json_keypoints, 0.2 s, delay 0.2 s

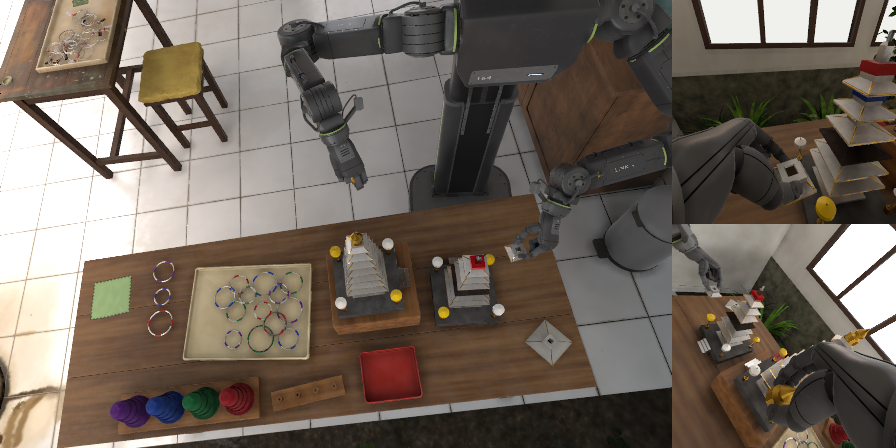R 372 -373 1173, 0 0 -100, 89 45 0, 18, tips 12 24 104, 19 54 105, 6 55 105, -9 36 47, -18 35 43. L 486 18 986, 15 -63 -77, -97 -22 0, 12, tips 13 -23 104, 13 -56 105, 5 -38 52, -8 -36 47, -18 -35 43. Base. Camera 896 -281 2073, -41 -14 -90, -3 99 -14
{"right": {"points": [372.4, -373.4, 1293.5, 355.0, -381.6, 1173.5, 389.0, -364.5, 1173.5], "thumb": [12.4, 23.9, 104.4], "index": [19.4, 53.9, 104.9], "middle": [5.6, 55.1, 105.1], "ring": [-8.9, 36.0, 46.6], "little": [-18.3, 35.0, 42.7]}, "left": {"points": [468.4, 93.3, 1077.6, 470.4, 14.5, 985.7, 501.3, 21.6, 985.8], "thumb": [12.8, -22.7, 104.0], "index": [12.9, -56.2, 105.1], "middle": [5.4, -37.9, 52.3], "ring": [-8.0, -35.6, 47.2], "little": [-18.2, -35.2, 42.7]}, "base": [0.0, 0.0, 0.000]}

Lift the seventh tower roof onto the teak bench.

{"right": {"points": [372.3, -373.4, 1293.6, 361.7, -378.2, 1173.6, 382.1, -367.9, 1173.6], "thumb": [13.0, 35.9, 101.3], "index": [19.0, 48.4, 103.6], "middle": [5.4, 48.9, 102.8], "ring": [-9.1, 36.3, 46.3], "little": [-17.8, 34.5, 43.1]}, "left": {"points": [438.7, 100.8, 961.2, 451.3, 24.3, 869.0, 470.5, 30.2, 868.9], "thumb": [14.5, -35.6, 100.2], "index": [14.8, -42.9, 100.9], "middle": [5.5, -37.9, 52.2], "ring": [-8.1, -35.7, 47.0], "little": [-18.0, -35.3, 42.6]}, "base": [-0.1, 0.0, 0.000]}
